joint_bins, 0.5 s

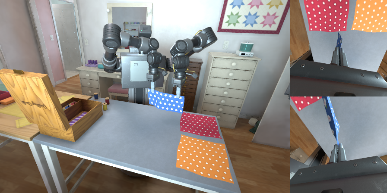R joints 127 -1 -95 112 -69 32 155, 376 22 224, 1 1 -100, 78 -62 0, 2. L joints 131 19 -115 109 -71 31 48, 483 159 224, 3 6 -100, 78 -63 -1, 2. Torso joints 658. Base. Camera 1242 -209 590, -89 18 -42, 19 98 3

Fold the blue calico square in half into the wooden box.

133 125 119 90 117 140 120 0 130 103 111 72 122 137 60 1 128 128 128 128
